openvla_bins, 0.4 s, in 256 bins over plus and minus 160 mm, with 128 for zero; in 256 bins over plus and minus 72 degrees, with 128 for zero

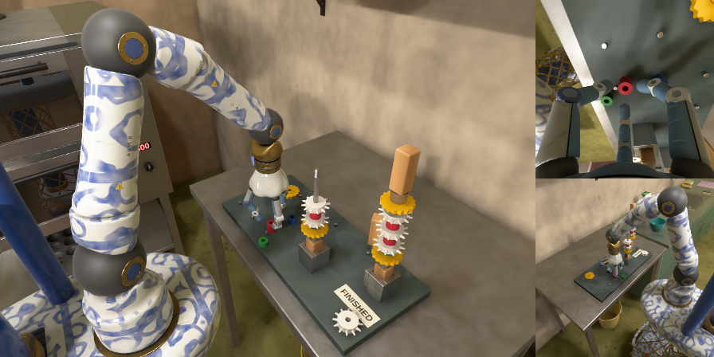R 8 95 886, 5 81 58, 99 5 -15, 40, tips 0 -28 147, 24 14 147, -25 14 147. Base. Camera 661, -5 -81 -58

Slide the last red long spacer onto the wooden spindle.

129 139 136 128 128 128 36 128 137 126 118 122 125 138 122 125 128 128 128
